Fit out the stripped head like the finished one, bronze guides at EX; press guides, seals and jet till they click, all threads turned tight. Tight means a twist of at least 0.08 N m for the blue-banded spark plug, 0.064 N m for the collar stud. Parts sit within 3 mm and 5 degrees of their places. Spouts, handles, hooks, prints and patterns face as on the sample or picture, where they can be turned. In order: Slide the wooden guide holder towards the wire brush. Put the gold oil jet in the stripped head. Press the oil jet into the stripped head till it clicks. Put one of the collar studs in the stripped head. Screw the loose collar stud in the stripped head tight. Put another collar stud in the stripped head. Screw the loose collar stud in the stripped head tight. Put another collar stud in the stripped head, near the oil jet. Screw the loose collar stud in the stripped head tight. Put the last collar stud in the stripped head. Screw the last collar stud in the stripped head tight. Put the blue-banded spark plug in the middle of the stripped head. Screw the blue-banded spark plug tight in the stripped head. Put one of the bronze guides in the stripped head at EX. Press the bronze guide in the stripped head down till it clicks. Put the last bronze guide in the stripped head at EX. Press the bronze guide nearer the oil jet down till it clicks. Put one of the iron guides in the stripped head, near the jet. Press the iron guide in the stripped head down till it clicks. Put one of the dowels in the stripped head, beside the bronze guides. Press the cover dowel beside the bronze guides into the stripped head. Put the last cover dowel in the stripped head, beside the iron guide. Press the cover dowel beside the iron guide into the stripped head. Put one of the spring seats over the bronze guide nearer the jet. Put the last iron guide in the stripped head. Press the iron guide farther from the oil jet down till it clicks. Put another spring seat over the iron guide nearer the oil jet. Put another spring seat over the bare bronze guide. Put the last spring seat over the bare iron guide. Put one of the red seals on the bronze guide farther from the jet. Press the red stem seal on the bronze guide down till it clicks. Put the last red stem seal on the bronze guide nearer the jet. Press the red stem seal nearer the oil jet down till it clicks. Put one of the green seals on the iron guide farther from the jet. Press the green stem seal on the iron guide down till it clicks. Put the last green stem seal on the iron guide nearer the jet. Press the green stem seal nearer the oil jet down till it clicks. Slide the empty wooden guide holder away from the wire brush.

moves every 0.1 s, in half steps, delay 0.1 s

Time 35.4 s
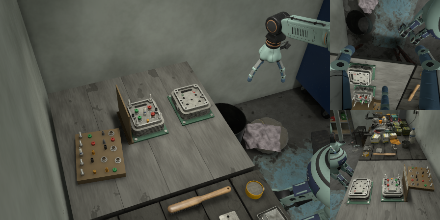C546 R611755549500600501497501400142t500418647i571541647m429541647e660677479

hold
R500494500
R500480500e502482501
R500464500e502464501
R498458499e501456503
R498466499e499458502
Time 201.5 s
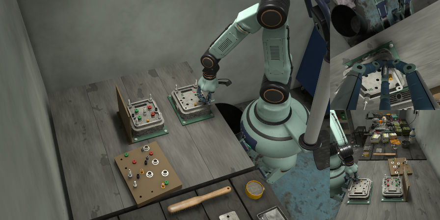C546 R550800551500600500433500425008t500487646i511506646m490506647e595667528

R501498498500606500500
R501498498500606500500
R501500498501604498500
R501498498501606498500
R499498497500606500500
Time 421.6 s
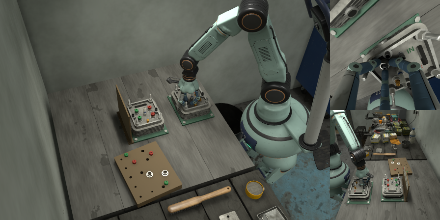C546 R528802551500600500569500573023t500481647i517509646m483510647e579673531

R501502503
R500502504i509505502
Rm491503502
hold
Ri510506503
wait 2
R503504503i510506503
R503506503t500505500i502502502m501500501
Ri498500501m504499500
Rt500506500i497499501m505499500
Rt500500499i495499500m506498499
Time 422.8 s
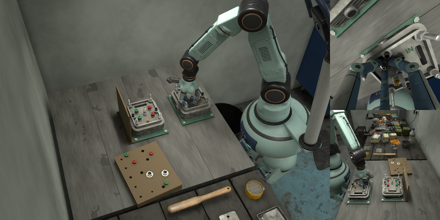C546 R528802551499600501569500573020t500483647i516508647m483509647e579672531

Ri495498500m501500500
Ri495497500
Rt500504499i498499499m503498499
Rt500508497i494497496m508496496
Rt500506498i495498497m507497497
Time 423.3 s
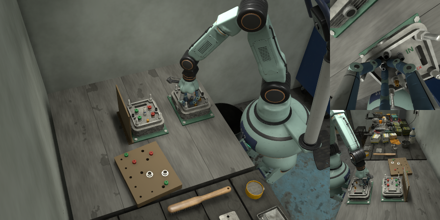C546 R528803552500600500569500573017t500482647i512507647m485508647e579673532

Rt500501499i498499499m502499499
Rt500498500i501500501m498501500
Rt500496500i503502501m496502500
Rt500496500i503502500m496502500
Ri503502500
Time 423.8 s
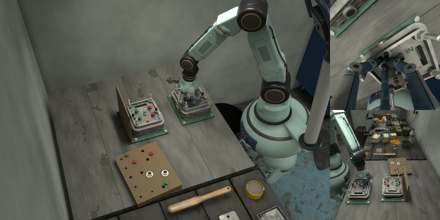C546 R528803552500600500569500573019t500480647i513507647m485509646e579673532

Rm496502501
Ri504502501m495503502
Rm494503502
Rt500498500i505503502
Rm493504502
Rt500497501i506503503m492504503
Ri506503502
R500496500i507503502m491504503
R500470500m490504503
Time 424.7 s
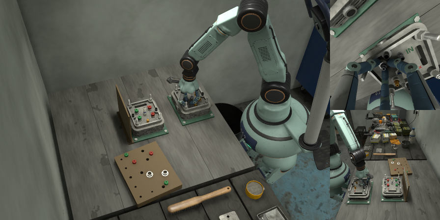C546 R528802551500600500569500573022t500478646i514508647m484510646e579673532

R501442498t500497501i506503502m491504502
R499428491t500501500i503502499m501500500
R493434480500498500500t500500499m503499498
R483458450499492497500
R474486419499484497500i500501499m502499499
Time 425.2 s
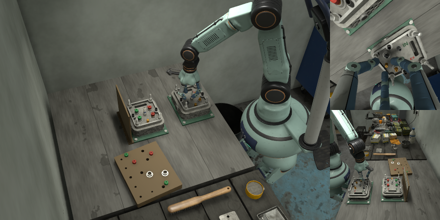C546 R527787548499600500568500574032t500477647i521511648m478512648e589668528

R471504405500474500500
R471512400500468500500
R471518400498464499500
R470524402497464501500
R471526400497464501500
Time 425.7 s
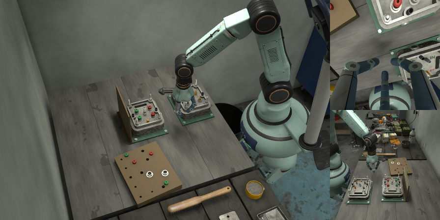C546 R520789522501600501545499589032t500476646i520512647m479512647e586670524

R471526400497464501500
R470526402497464501500
R470526402498462499500
R471526400498462499500
R470526402497464501500
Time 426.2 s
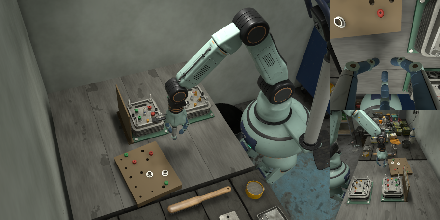C546 R512796494501600501511499599032t500476646i520512647m479512647e575676515

R470526402497464501500
R470526402497464501500
R471528405499464502500
R474528410499466502500
R482528432498478499500
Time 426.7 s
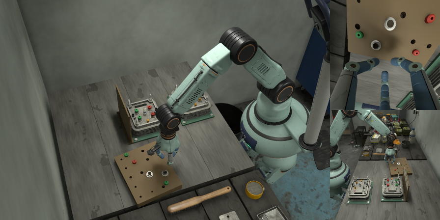C546 R504803467500600501477499597032t500476646i520512647m479512647e564686502

R488526459498488499500
R493514480
hold
hold
hold
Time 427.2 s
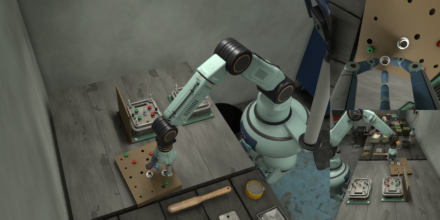C546 R501807459500600500469500595032t500476646i520512647m479512647e559693496

hold
hold
R500516500
R498530499t500504501i495497500m506497500
R498524499
Rt500505500
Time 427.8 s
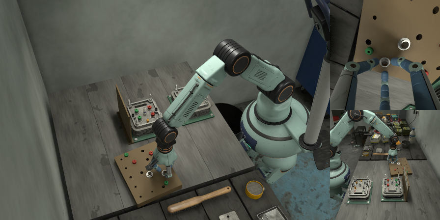C546 R501810459500600500469500595030t500477646i520512647m480511647e558694496

Rt500506500i495497500m506497500
Rt500506500i495497500m506497500
Rt500506500i495497500
Rt500503498i496498498m504497497
Rt500506496i492495495m509495494
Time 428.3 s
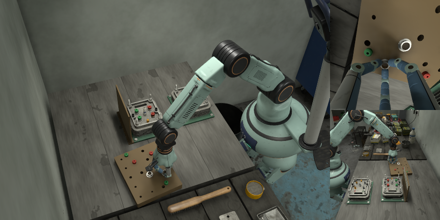C546 R501811459500600500469500595017t500484648i515509648m486508648e558695495

hold
Rm508495496
Ri493496496
hold
hold
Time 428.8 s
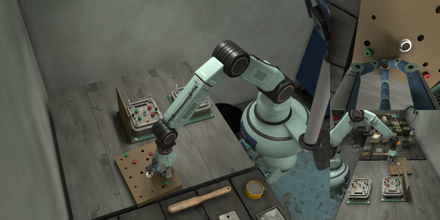C546 R501811459500600500469500595016t500484646i514508647m487508647e558695495

R503480508
R508460523
R519452551
R527456578500498500500
R530466592500496500500
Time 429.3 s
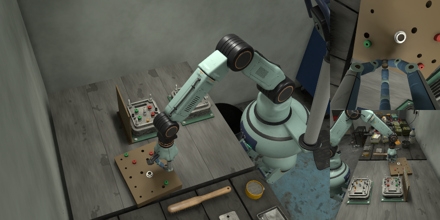C546 R503804465500600500469500595016t500484646i514508646m487508647e562689500

R532474597499496497500
R534478598500496496500
R536478598501496496500
R535478600501496496500
R534480598500496494500
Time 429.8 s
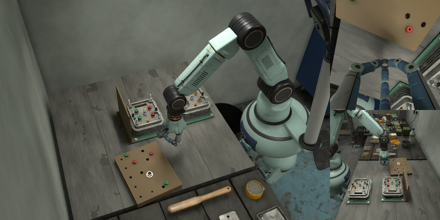C546 R512797491501600499466501594016t500484646i514508646m487508647e573677513

R534480598500494494500
R533480600500494496500
R533480600500496496500
R533480600501496496500
R533480600501496496500
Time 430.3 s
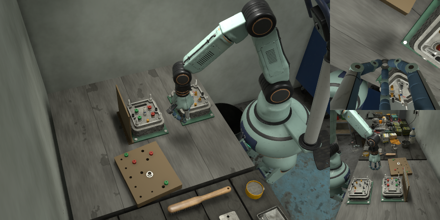C546 R522791519505600498462504592016t500484646i514508646m487508647e583671523

R534478598501496496500
R533478600501496496500
R533480600501494496500
R532480599501494498500
R532482597501496498500
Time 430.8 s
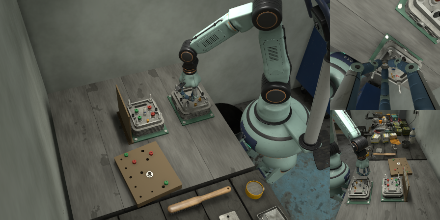C546 R532786546508600498458505591016t500484646i514508646m487508647e590668528

R530488587501496498500
R523500572503496499500
R513532544503496499500
R505560519
R500562504502498501500
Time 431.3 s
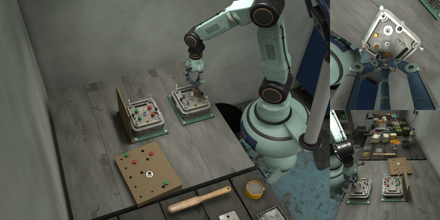C546 R539786567509600498454506589016t500484646i514508646m487508647e589668532

R500548500
R500526500
hold
hold
hold
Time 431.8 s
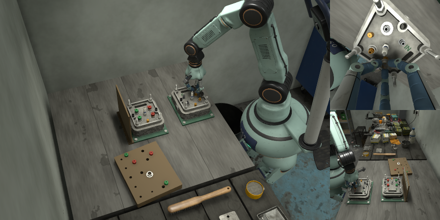C546 R539797567509600499454505588016t500484646i514508646m487508647e583671536

R500502500
R502506501
R502508501i493497497
R500512500
R500514500
R500516500
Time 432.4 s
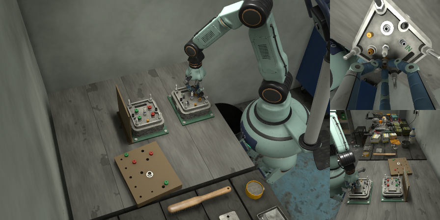C546 R539798567509600499454505588016t500484646i514508646m487508647e582672536

R498514499
R496512500
R497512501
R500510500
R503504499
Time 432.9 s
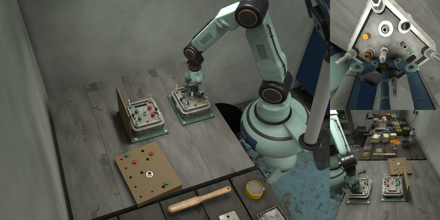C546 R539802568509600499454505588016t500484646i514509646m487508647e579673538

R504500500t500504498i495497498m506497497
Rt500501499i498499499m502499499
Rt500499500i501500500m499501500
Rt500497500i503502500m497502500
Rt500497500
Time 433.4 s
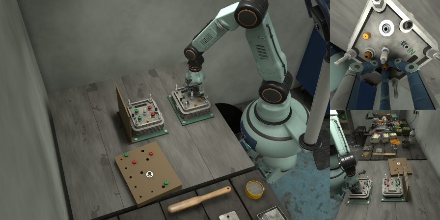C546 R539803567508600499454505588018t500483646i514509647m486508647e579673538

hold
hold
R498466499
R499434497
R497422492m499501500
